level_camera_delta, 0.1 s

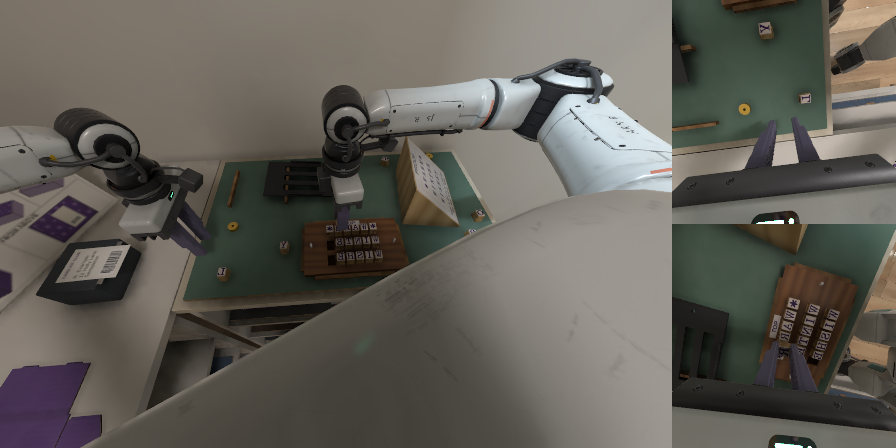R 12 433 313, 0 100 1, 19 0 -98, 20. L -297 428 248, 0 100 0, 8 0 -100, 29. Base. Head -28 55. Camera 513, 0 82 57, 100 0 0

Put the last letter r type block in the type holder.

R478503468499512500494 L500500500 B500500500 E501500
